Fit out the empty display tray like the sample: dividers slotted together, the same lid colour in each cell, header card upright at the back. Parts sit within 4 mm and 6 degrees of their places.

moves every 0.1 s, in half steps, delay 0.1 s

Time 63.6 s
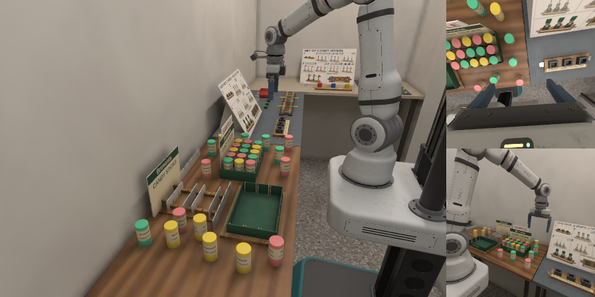C526 R553577526500600500532500595110e602483455

hold
R500494500
R500480500e500482500
R500464500e500464500
R500454500e500456500
R500452500e502458498
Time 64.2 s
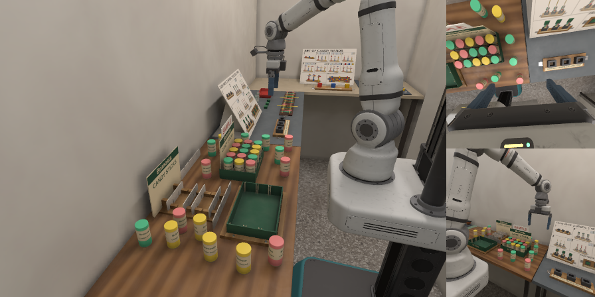C526 R553571526500600500532500595110e603480455

R500456500e502460498
R500468500e498462502
R500484500e497472505
hold
hold
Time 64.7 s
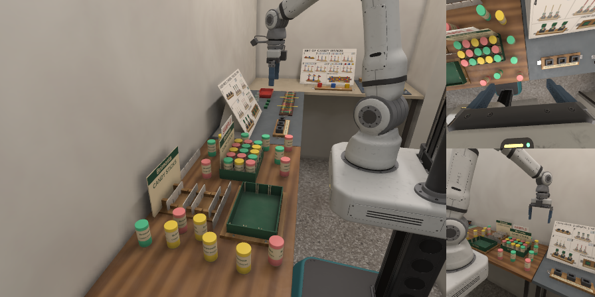C526 R553563526500600500532500595110e602469455

hold
hold
B500500501
B494500510
B484500527
R506498497 B476499546
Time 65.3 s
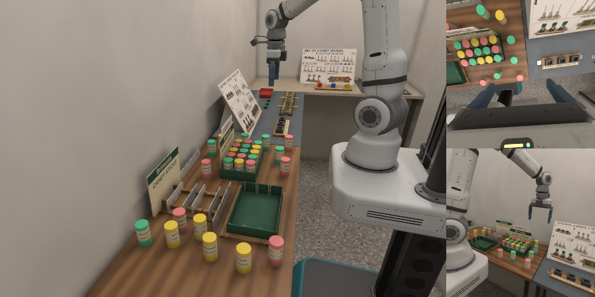C526 R553563525500600500532500595110e603469455

R504498497 B471500558
B472500562
B480500556
B492501542
hold
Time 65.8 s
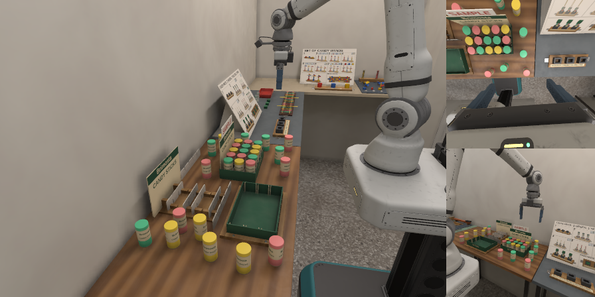C526 R556563511500600500520500598110e613469448

hold
R507498505
hold
hold
hold
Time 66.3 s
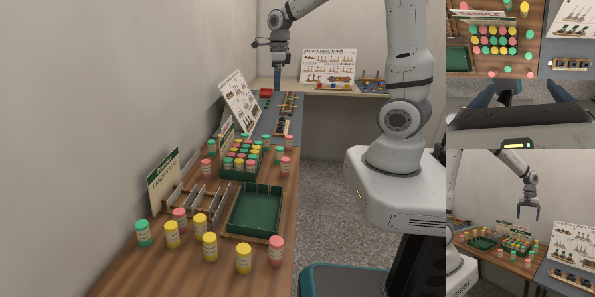C526 R553563508500600500516500599110e613469447

R500500500
hold
hold
R490510487500492500460 B500500500
R479520469500482500460
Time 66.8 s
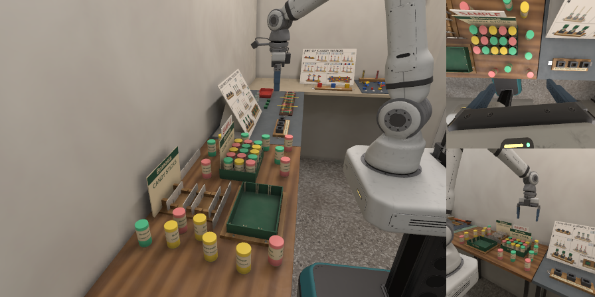C526 R553563508500600500516500599110e613469447

R466532451500472500460
R456542438500464500460
R451550431500460500460
R448550427500456500460
R448552425498456500460
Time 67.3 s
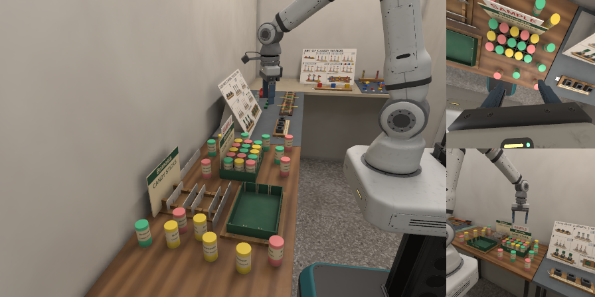C526 R542574492500600501485500599069e608470445

R448552423498456502460
R448552423500456502465
R446550423500454500500
R446552425498454500500
R446554425498456500500
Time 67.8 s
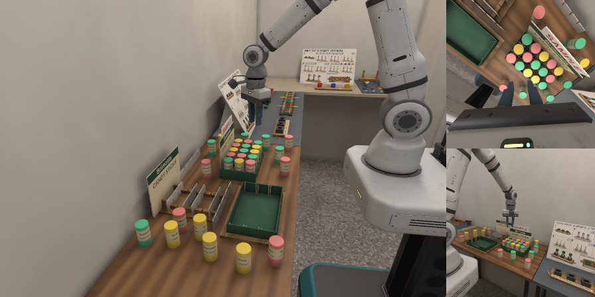C526 R527588471501600501445500583024e597473444

R448552425498456502500
R446552425498456502500
R446552425500456502500
R448554425500456500500
R451552429498458500500
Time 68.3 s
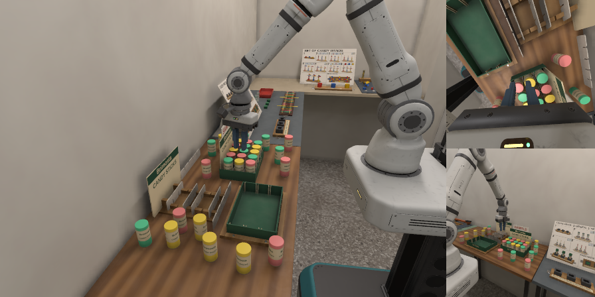C526 R512603451500600501416500554020e580480439

R456548436498462500500
R464538451498470502500
R474528463500480502500
R487514482500490500500
hold
